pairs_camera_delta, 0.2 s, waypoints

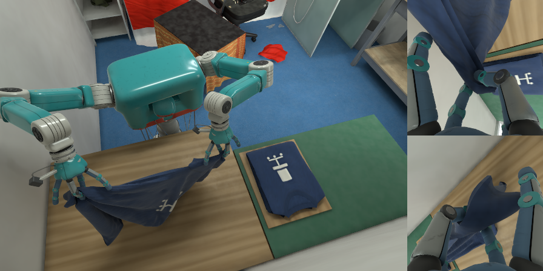R -360 175 683, 17 90 40, -23 -36 90, 2, tips 0 -8 122, 77 0 122, 0 7 125, -75 0 122. L 72 67 855, 12 78 61, -54 -46 70, 0, tips 0 7 121, 76 0 121, 0 -5 125, -76 0 122. Base. Camera 1132, 0 -50 -86

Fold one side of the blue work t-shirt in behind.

R: position x=-3 y=-11 z=-28 rotation rx=-3.8 ry=+1.0 rz=-0.6 grip=-2 thumb thumb_x=+0 thumb_y=+30 thumb_z=-25 index index_x=-1 index_y=+0 index_z=+0 middle middle_x=+0 middle_y=-43 middle_z=-51 ring ring_x=-1 ring_y=+0 ring_z=+0 | L: position x=+13 y=-16 z=-47 rotation rx=-2.6 ry=+3.7 rz=+1.9 thumb thumb_x=+0 thumb_y=-28 thumb_z=-24 index index_x=+0 index_y=+0 index_z=+0 middle middle_x=+0 middle_y=+42 middle_z=-50 ring ring_x=+0 ring_y=+0 ring_z=+0 | base forward=+0 left=+0 turn_left=+0.0
